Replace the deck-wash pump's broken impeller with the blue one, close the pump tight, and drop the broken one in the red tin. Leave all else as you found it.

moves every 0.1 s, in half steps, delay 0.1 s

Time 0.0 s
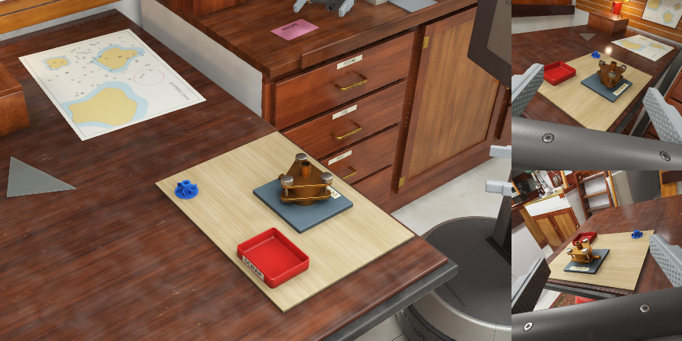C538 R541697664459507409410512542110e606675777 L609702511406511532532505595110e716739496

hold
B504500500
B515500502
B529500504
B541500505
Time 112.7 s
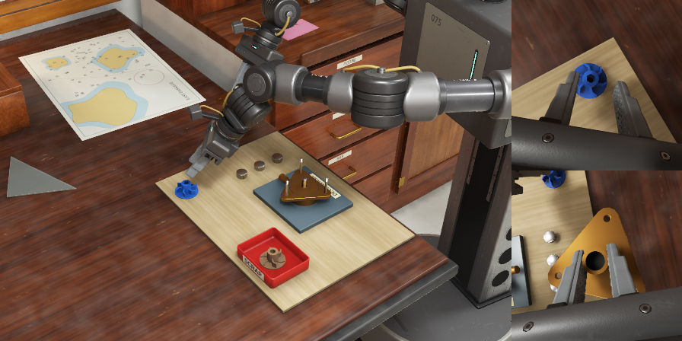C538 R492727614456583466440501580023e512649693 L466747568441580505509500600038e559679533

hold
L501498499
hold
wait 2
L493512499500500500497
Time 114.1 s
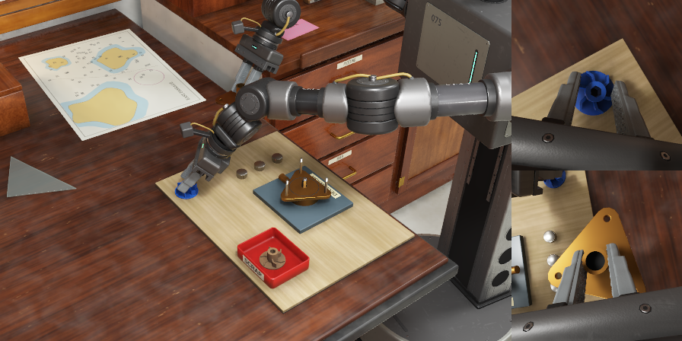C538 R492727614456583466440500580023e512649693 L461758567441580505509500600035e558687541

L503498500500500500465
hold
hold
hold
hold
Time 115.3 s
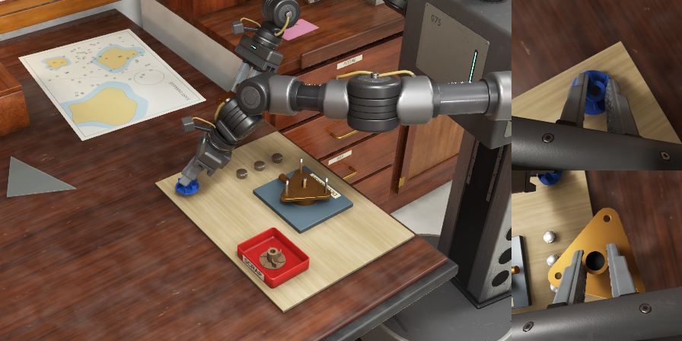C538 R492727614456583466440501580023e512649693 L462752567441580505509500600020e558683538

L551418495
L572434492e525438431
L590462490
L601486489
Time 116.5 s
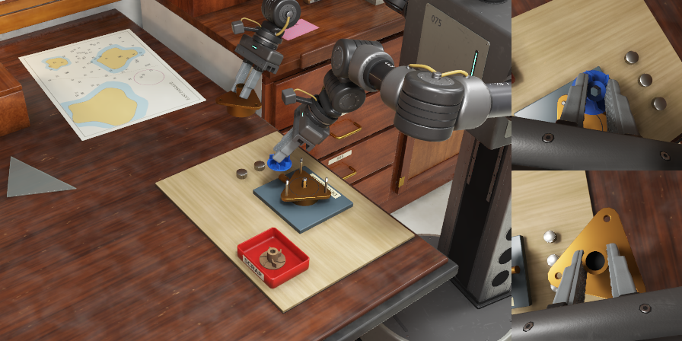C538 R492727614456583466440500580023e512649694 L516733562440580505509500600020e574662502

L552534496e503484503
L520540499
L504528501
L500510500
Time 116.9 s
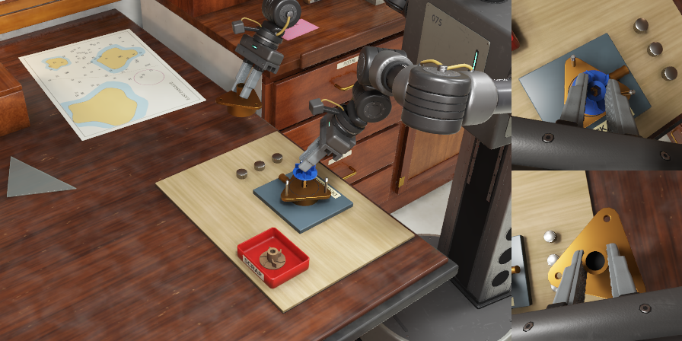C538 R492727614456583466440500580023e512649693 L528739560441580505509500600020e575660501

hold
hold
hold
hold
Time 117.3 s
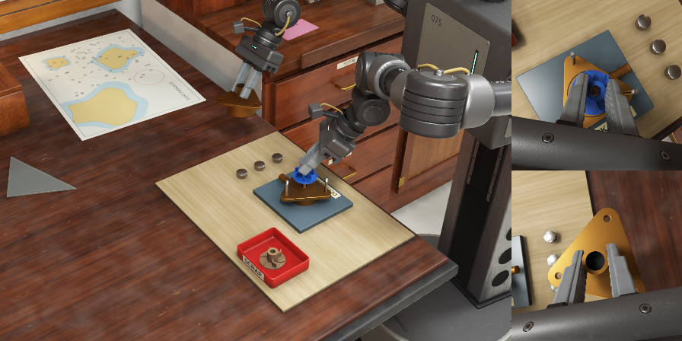C538 R492727614456583466440500580023e512649693 L528741560441581505509500600020e575661501

hold
L501500501
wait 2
L500498500
hold
L500502500
L501506501500502500500
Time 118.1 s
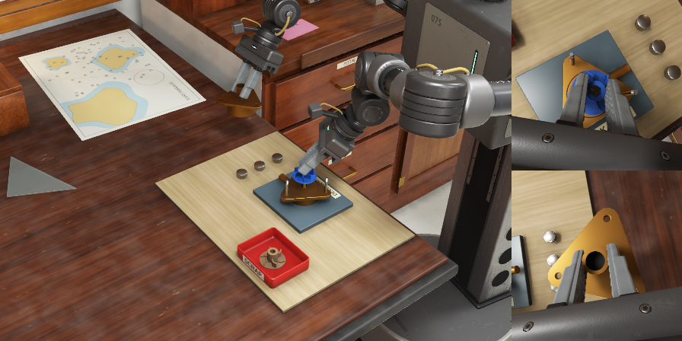C538 R492727614456583466440500580023e512649693 L527741561441581505509500600020e575661501

L503510500
L501510499
L500510500
L501510501
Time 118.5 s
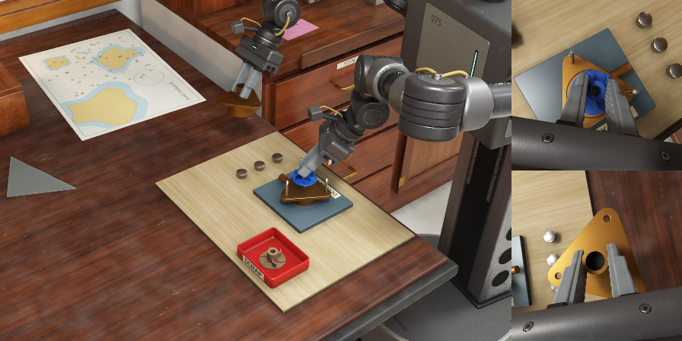C538 R492727614456583466440500580023e512649694 L527743561441581506510500600020e575663501

L503510500
L501514501
L501518501
L501524501
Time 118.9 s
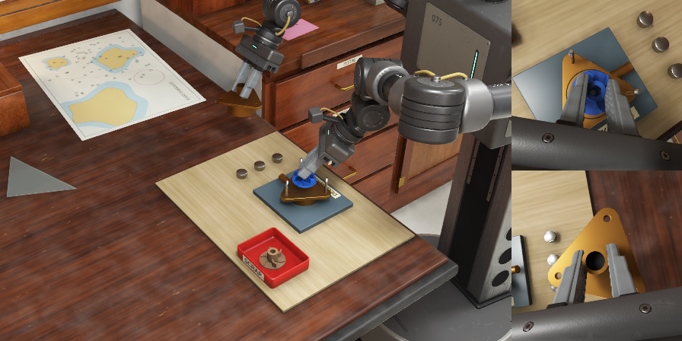C538 R493727614456583466440500580023e512649693 L527744561440580505510500600020e574664501

L501528501
L500530500
L500528500
L500526500
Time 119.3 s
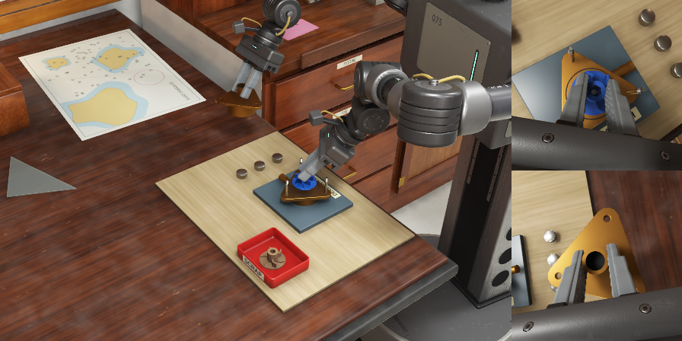C538 R492727614456583466440500580023e512649693 L527746561440580505510500600020e574666501

L500526500
L500526500
L500526500
L500526500
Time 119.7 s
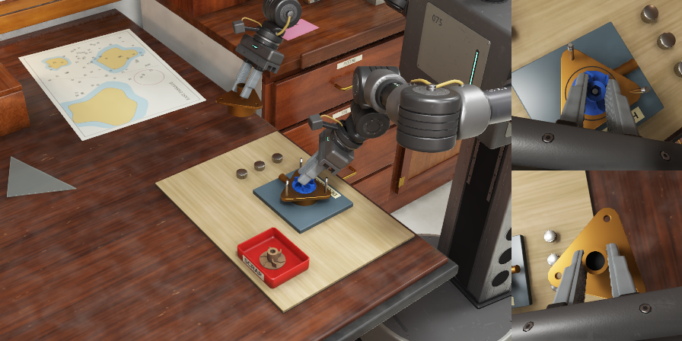C538 R493727614456583466440500580023e512649693 L528748561440580506510500600020e573668501

L500528500
hold
hold
hold
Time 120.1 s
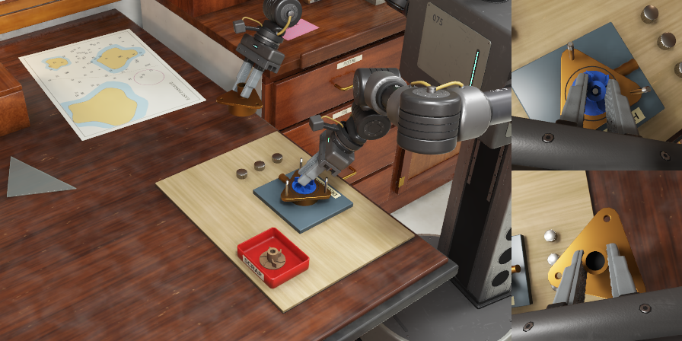C538 R493727614455583466440500580023e512649693 L527748561439579506510500600020e573669500

L501518501
L501510501
L501502501
L501496501
hold
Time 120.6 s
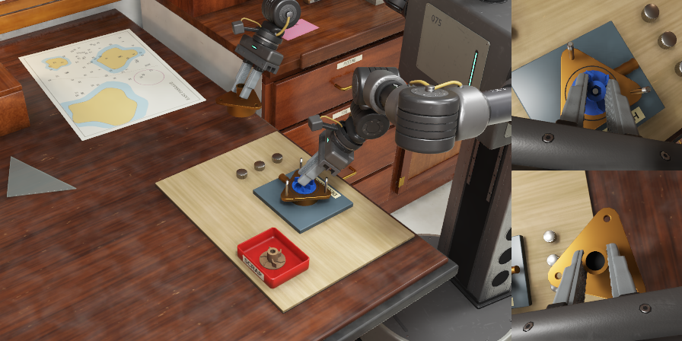C538 R492727614456583466440500580023e512649694 L527748561440580506510500600020e573668501

L501494501
hold
hold
L501496501501500501515
L501498501501500501517
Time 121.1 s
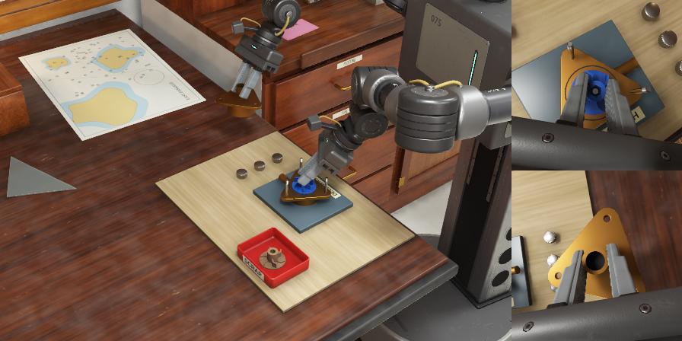C538 R492727614456583466440500580023e512649694 L527748561441581506510500600020e573668501

L501496501
L501494499
L504472498
L507448495e513446504
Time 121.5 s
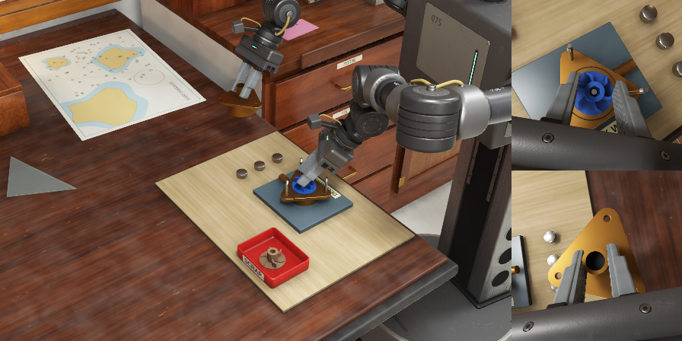C538 R492727614456583466440500580023e512649694 L527747561441580506510500600037e574667500

L509430478499494499500e525432493
R507496495 L509430454499490499500e538440476
R524496468500494500500 L508450423501482499500e550460454
R544496434501488501500 L506470398501476499500
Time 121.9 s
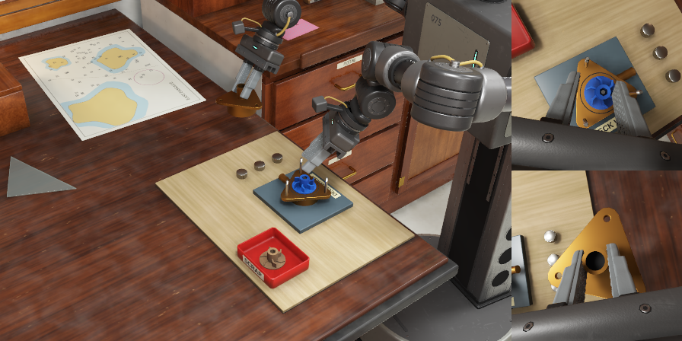C538 R493727613456583466440501580023e512649693 L529733554441581503505500600037e579655498

R555498412501484501500 L506482386501474499500
R561498406500482500500 L506482386500474497500
R564498409500482500500e501484398 L506480389499474499500
R565498411500482500500e506484398 L508480391499474499500
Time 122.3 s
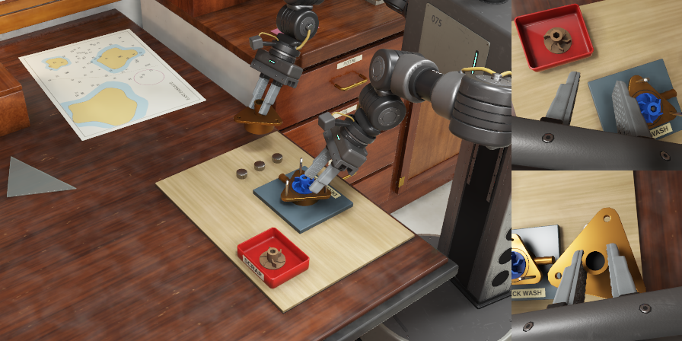C538 R505727594460583461430500572023e510646675 L530728530443582492485499599037e592653485

R564498406499480501500e511488402 L507480388499474499500e560494458
R563498406499480501500e514492407 L507482388500474497500e558478469
R562498408499482499500e518496409 L506482398501476499500e551480476
R560500414499484499500e521500414 L504482415500480500500e540492480
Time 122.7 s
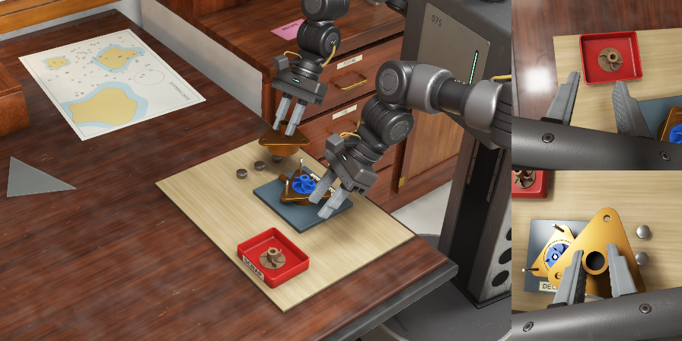C538 R518728574466583456421500561023e512644653 L531725506447582481466500594037e605650476

R550514427500484500500e518514424 L503490449499488499500
R540530444499488501500e510526439
R521540471e501530460 L500498500
R505540494499498499500e495530482
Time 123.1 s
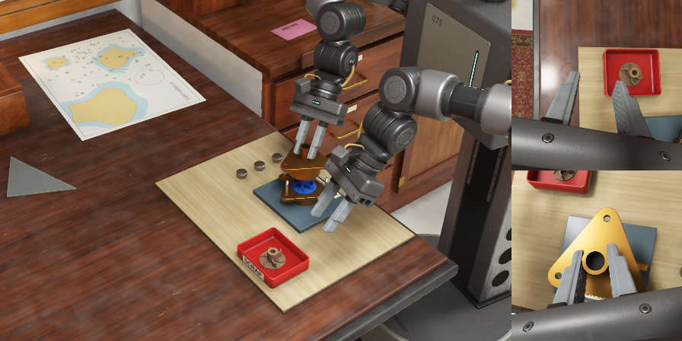C538 R528733559470583453415500553023e515647636 L532723496449583477459500591037e610650473

R499522504
hold
hold
hold
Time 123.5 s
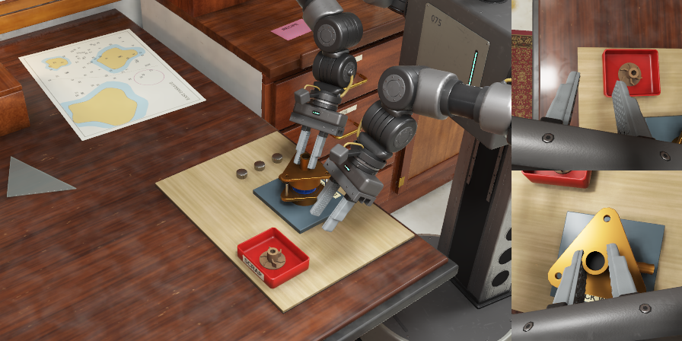C538 R528738559471583452415501552023e514651633 L532723497449583477460500591037e610649473

R501496501
hold
R500498503
hold
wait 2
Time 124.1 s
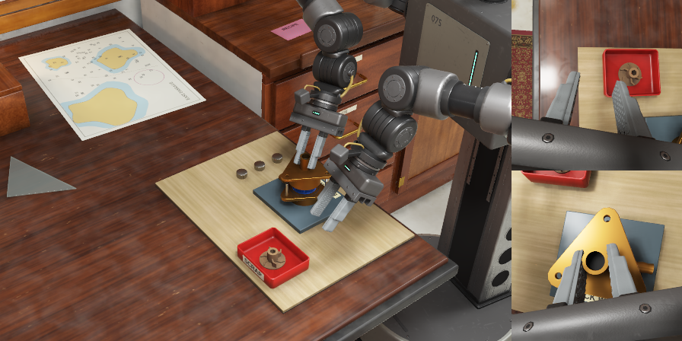C538 R528738559471583452415500552023e514651634 L532723497449583477460500591037e610649473

R503498503
R503502503
R503506503
R501506501
R501506501
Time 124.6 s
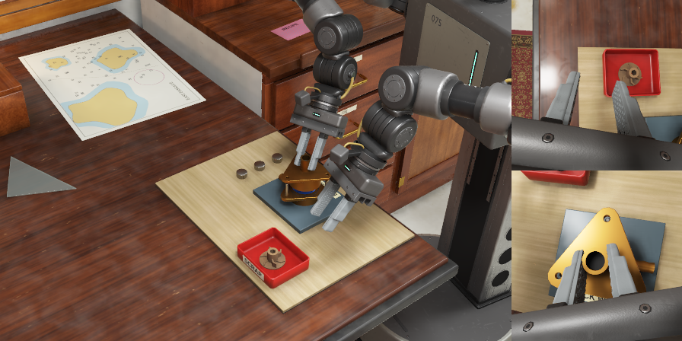C538 R528739559471583452415500553023e514652633 L532723497449583477460500591037e610649473

R501506501
R501506501
R501506501
R501506501
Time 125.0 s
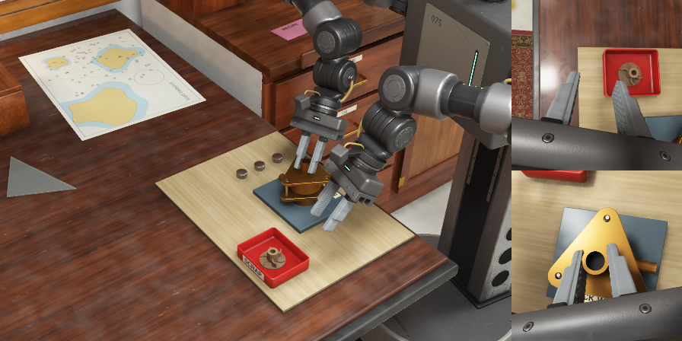C538 R528742559471583452415500552023e513654633 L532723497449583477460500591037e610649473

R501506501
R501504501
hold
R501500501500500500500
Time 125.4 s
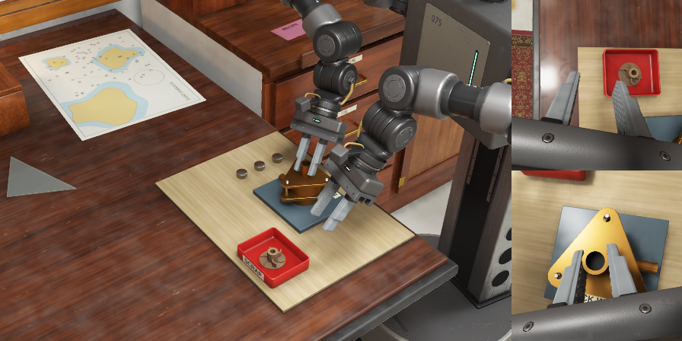C538 R528743559471583452415500553023e513655632 L532723497449583477460500591037e610649473

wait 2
R500502500500500500519
R500496500
R499474501500504500500
R496452504501510499517
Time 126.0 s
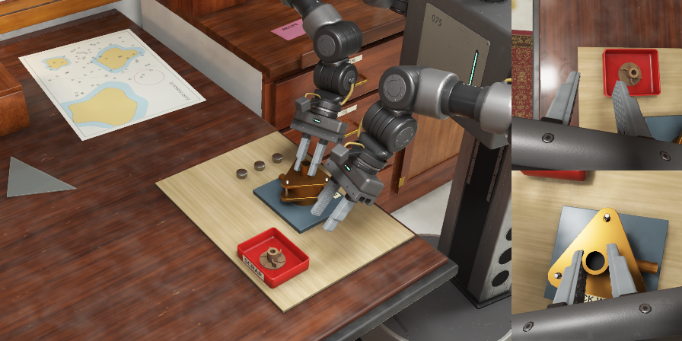C538 R528743559470583453415500553024e513655632 L532723497449583477460500591037e610649473

R474448520511516491500
R445456537520520483496
R422478550529520475500
R407496558533520470500
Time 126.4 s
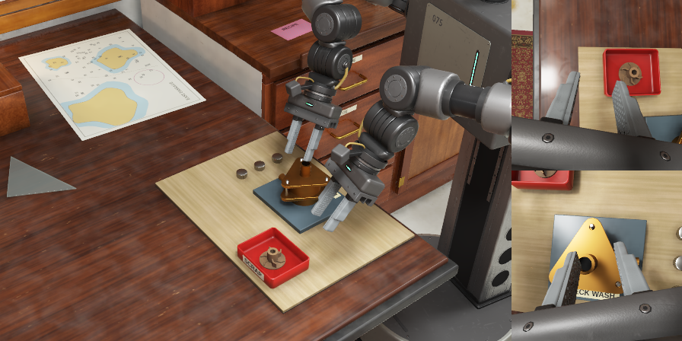C538 R523733563471588462421500562038e515647637 L532723497448583477460500591037e610649473

R404504561535520467500e491502524
R411508559534520469497e497504500
R425524550528520472500e496520483
R442550540522522479500e494538471
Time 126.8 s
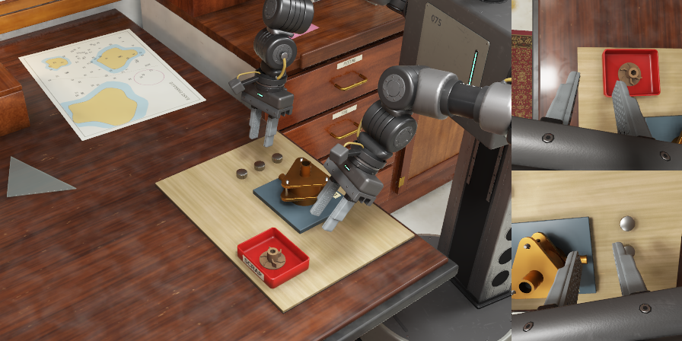C538 R503733576490599489432501573035e512647643 L532723497449583477460500591037e610649473

R464570524514520488500
R486578509506518497500
R499574501501516501500
R501560501499512501500
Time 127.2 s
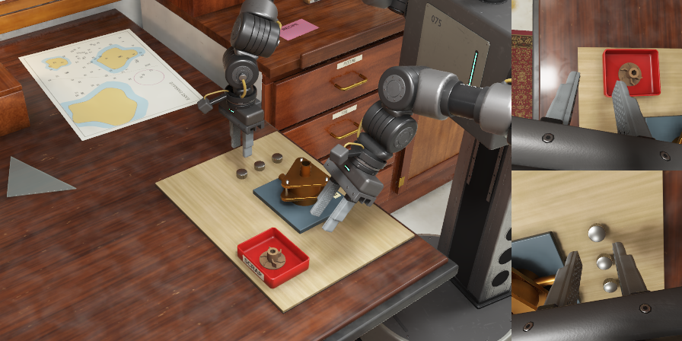C538 R494747582500600500443500582035e510657638 L532723497449583477460500591037e610650473

R501534501
R501510501500502500500
hold
R501498499
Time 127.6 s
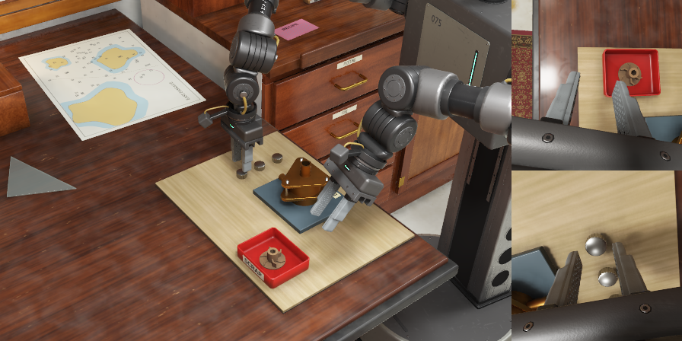C538 R494755582500600500448500586035e509663637 L532723497449583477460500591037e610649473

R500500500
R500514500
R500528500
R500534500
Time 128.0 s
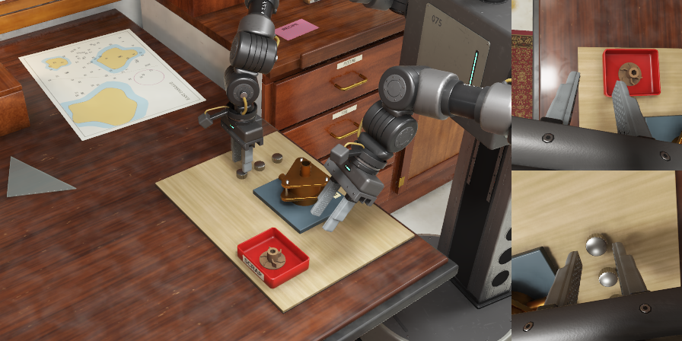C538 R495756582500600500448500586035e509664637 L532723497449583477460500591037e610650473

R500530500
R500518500
hold
hold
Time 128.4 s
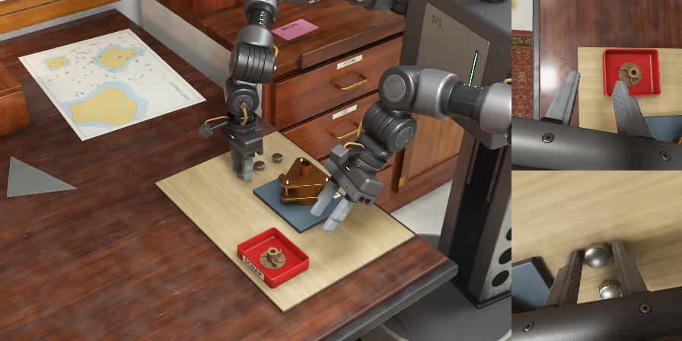C538 R494762582500600500448500586035e508668636 L532723497449583477460500591037e610650473

R500498500500500500480
hold
R500500500
hold
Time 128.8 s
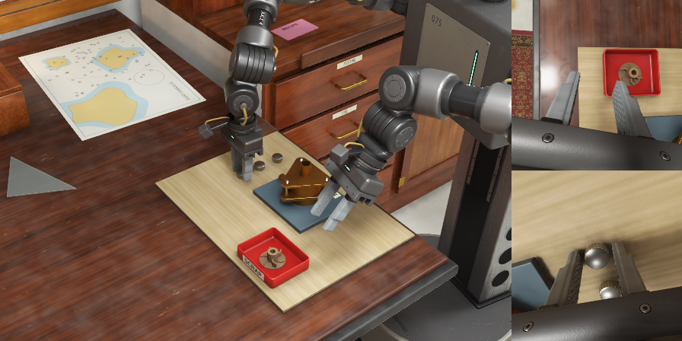C538 R494762582500600500448500586027e508668636 L532723497449583477460500591037e610650473

hold
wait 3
R501474501500476500500
R501446501500450500500
R500420500500430500500
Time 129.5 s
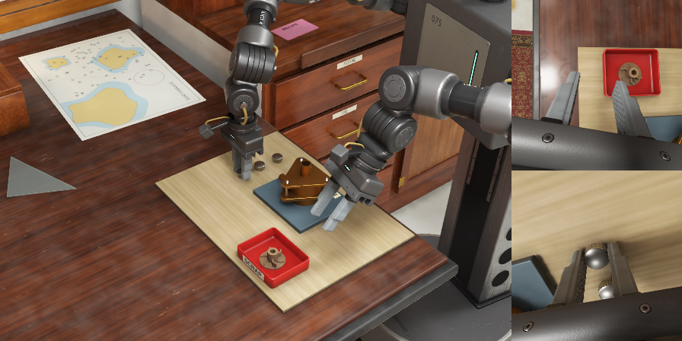C538 R495760582500600500442500582025e508666636 L532723497449583477460500591037e610650473

R501406499500416500500
R507404495500408500500e532412497
R518412492500404500500
R540434480500404500500
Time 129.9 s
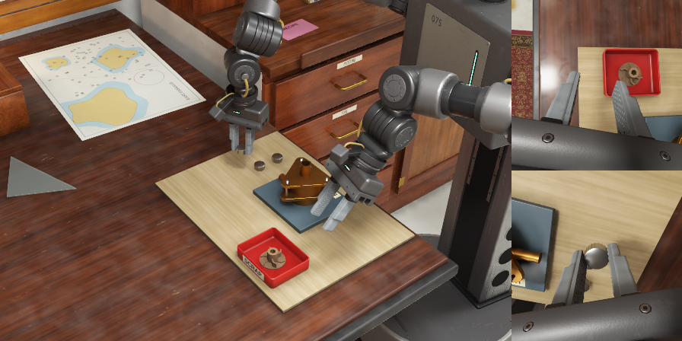C538 R495742581500600500406500535025e513650637 L532723497449583477460500591037e610649473

R562458464500404500500
R581478452500402500500
R596492444500402500500
R605500441500400500500
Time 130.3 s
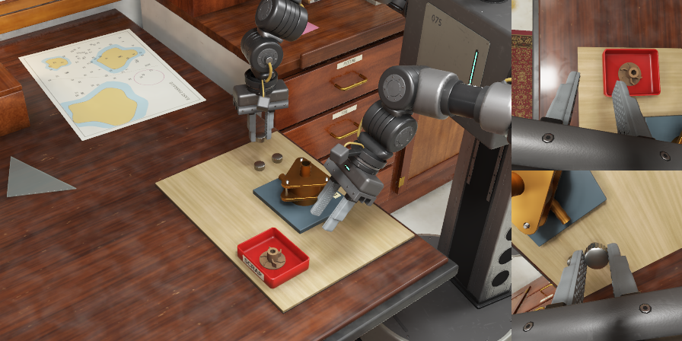C538 R507731574500600500406500465025e521639632 L532723497449583477460500591037e610649473

R603500443500402500500
R603500443500402500500
R601502446500404500500
R575516460500414497500
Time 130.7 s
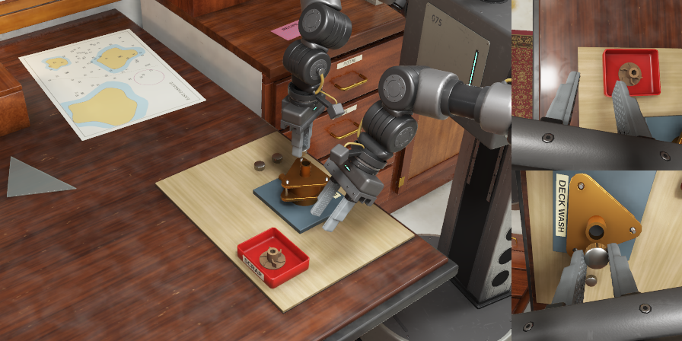C538 R529731562499600500455500411025e532634620 L532723497449583477460500591037e610649473

R546532477500426497500
R521544489499440499500
R504540498500458500500
R499524501500478500500
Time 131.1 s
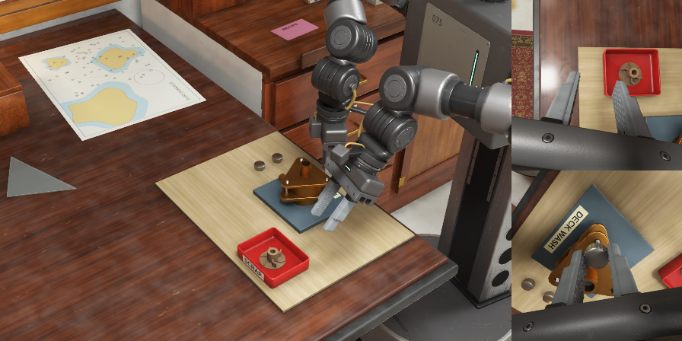C538 R541737556500600500510500401025e538635611 L532723497449583477460500591037e610649473

hold
hold
R500500500500500500500
hold
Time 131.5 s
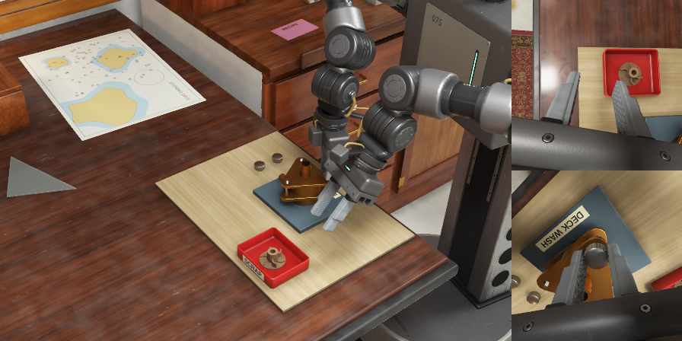C538 R541741556500600500520500402025e538637610 L532723497449583477460500591037e610649473

hold
R499504501
R499510501
R499510501
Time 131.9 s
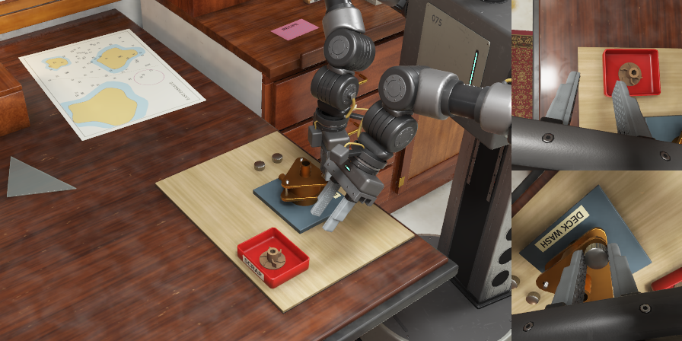C538 R541741556500600500520500402025e538637610 L532723497449583477460500591037e610649473

R500508500
R500504500500508500500
R500502500500522500500
R500502500500556500500e493508502
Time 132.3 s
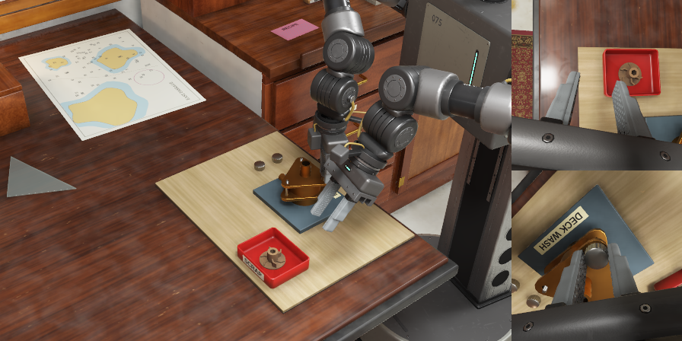C538 R541743555500600500516500401025e537638610 L532723497449583477460500591037e610649473

R500502500500592500500
R500502500500608500500
R500502500500610500500
R500502500500612500500
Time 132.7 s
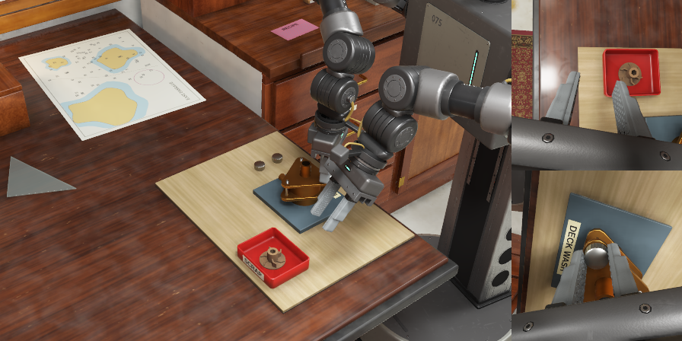C538 R541743555500600500452500412025e534641610 L532723497449583477460500591037e610649473

R500502500500614500500
R500502500500612500500
R500502500500614500500e483522504
R500502500500614500500
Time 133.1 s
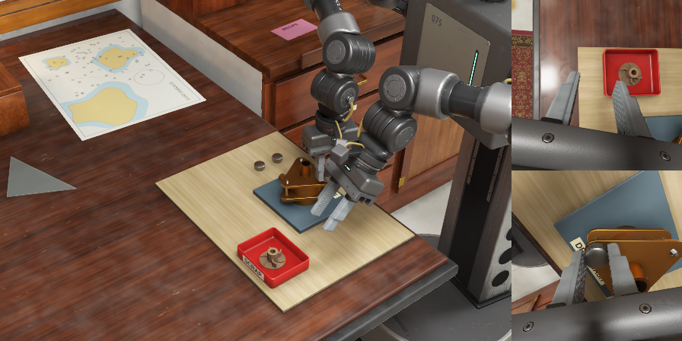C538 R541743555500600500403500477025e530647611 L532723497449583477460500591037e610649473

R500502500500612500500
R500502500499610499500
R500502500499610499500
R500502500500612500500e494512500
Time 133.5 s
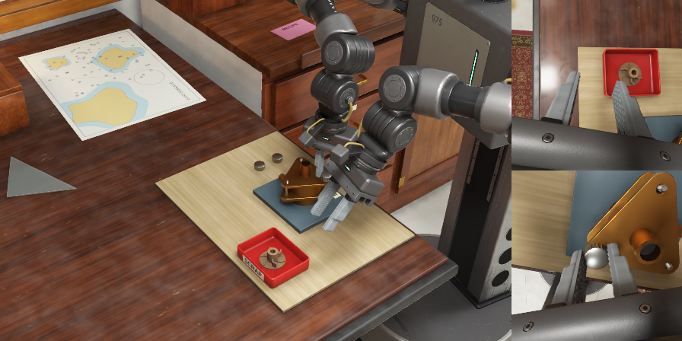C538 R541743556500600500418500557025e527652612 L532723497449583477460500591037e610649473

R500502500500612500500e500502500
R500502500499610499500e499502501
R500502500499610499500e499502501
R500502500500612500500e497506500
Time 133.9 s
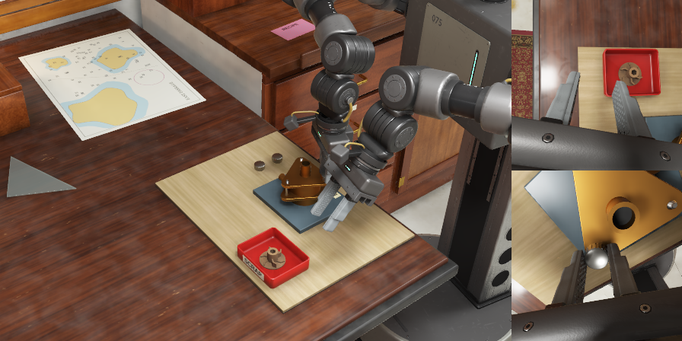C538 R541743556500600500487500599025e526654612 L532723497449583477460500591037e610649473

R500502500500610500500e500500500
R500502500499612499500e499500501
R500502500500612500500e500500500
R500502500500612500500e500500500
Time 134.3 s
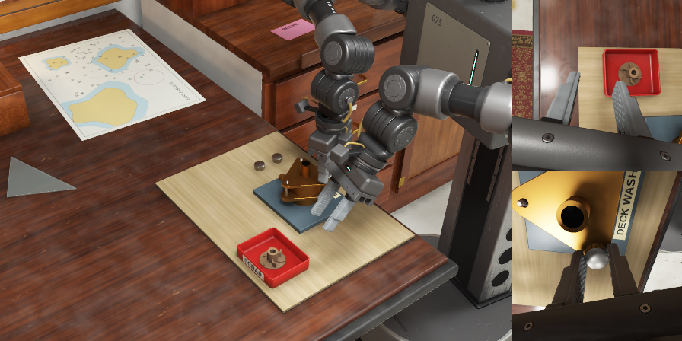C538 R541743556500600500564500577025e526654612 L532723497449583477460500591037e610649473

R500502500500610500500e500500500
R500502500500612500500e497506500
R500502500500612500500e499500501
R500502500500610500500e499502501
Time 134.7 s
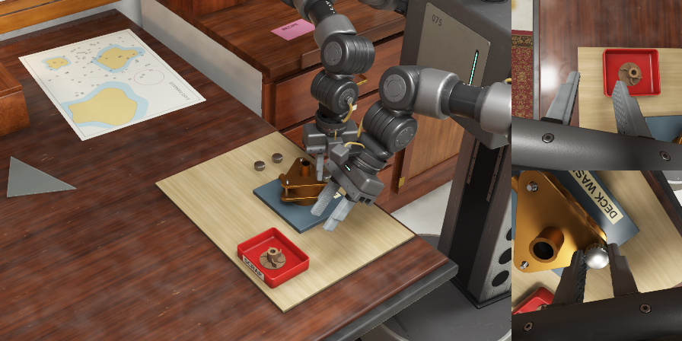C538 R541743556500600500600500504025e526654612 L532723497449583477460500591037e610649473

R500502500500604500500
R500502500500566500500
R500500500500526500500
hold
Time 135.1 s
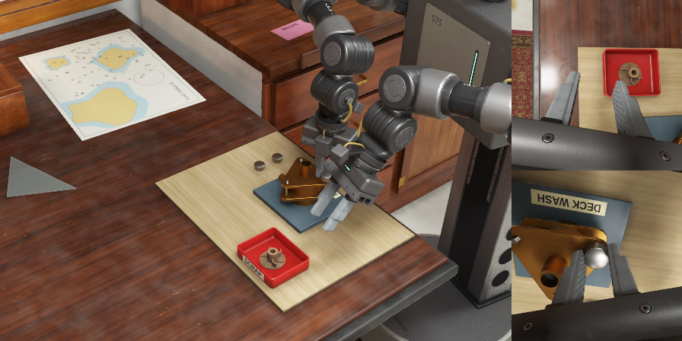C538 R541743556500600500585500447025e525656612 L532723497449583477460500591037e610649473

hold
R500500500500450500510
R500500500500402500500e510476501
R500500500500382500500
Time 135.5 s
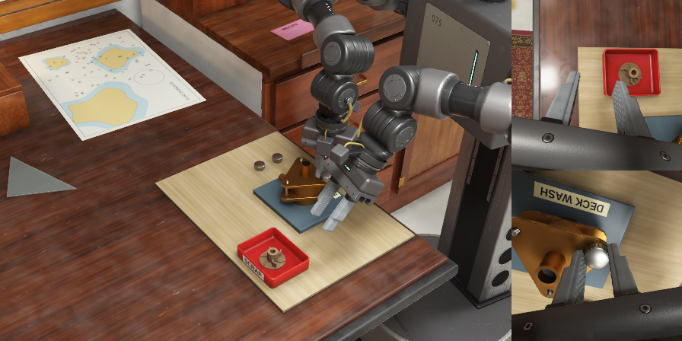C538 R541743556500600500595500469025e525655612 L532723497449583477460500591037e610649473

R500500500500384500500
R500500500500382500500e514472499
R500500500500382500500
R500500500500382500500
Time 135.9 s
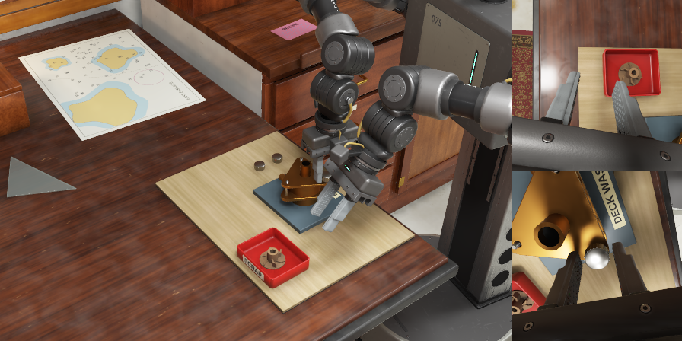C538 R541743555500600500585500553035e528650611 L532723497449583477460500591037e610649473

R501500501500384500500e518472498
R500500500499382501500
R500498500500384500500
R500498500500386500500e522474496
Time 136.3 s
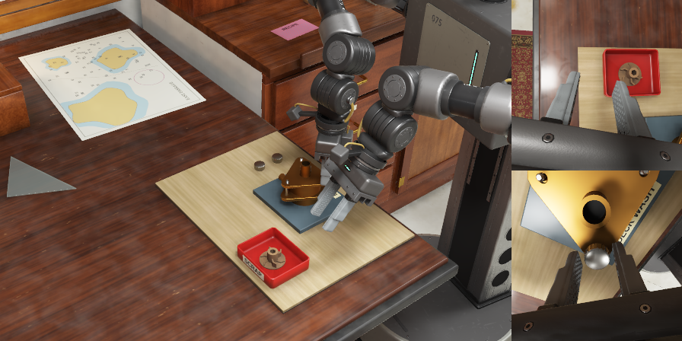C538 R541743555499600500514500599035e532644611 L532723497449583477460500591037e610649473

R499500501500384500500e515482498
R501500501500384500500
R500500500500382500500e499498501
R500498500500384500500e492504503
